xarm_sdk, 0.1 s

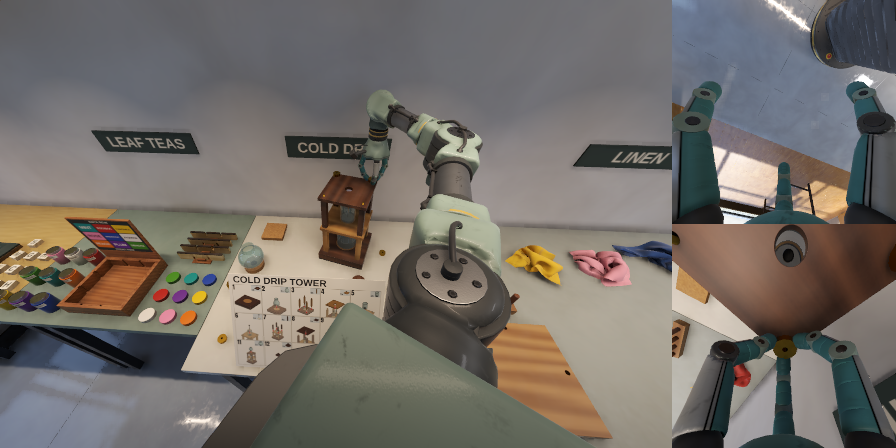R 344 -732 337, 0 0 -100, 54 -84 0, 21, tips 0 -18 146, 17 10 146, -16 8 146. L 95 538 451, 0 0 -100, 0 -100 0, 142, tips 0 82 147, 71 -41 147, -71 -41 147. Base. Head -57 43. Camera 70 -71 774, 40 -61 -69, -84 -55 0
right.set_servo_cartesian([343.6, -732.1, 337.0, 180.0, 0.2, 32.5])
right.set_gripper_position(127)
right.move_thumb(0.0, -18.0, 146.2)
right.move_index(17.2, 10.3, 145.9)
right.move_middle(-15.7, 8.4, 146.2)
left.set_servo_cartesian([94.7, 537.8, 450.8, -179.9, 0.2, 0.0])
left.set_gripper_position(850)
left.move_thumb(0.0, 82.0, 146.6)
left.move_index(71.1, -41.1, 146.5)
left.move_middle(-71.1, -41.0, 146.5)
base.move(0.0, 0.0, 0.0)
head.move(-56.8, 43.2)

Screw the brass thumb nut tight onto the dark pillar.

right.set_servo_cartesian([344.0, -732.1, 337.1, 179.8, 0.2, -7.0])
right.set_gripper_position(39)
right.move_thumb(0.0, -9.3, 142.9)
right.move_index(5.8, 4.9, 140.3)
right.move_middle(-5.7, 4.4, 141.1)
base.move(0.1, 0.1, 0.0)
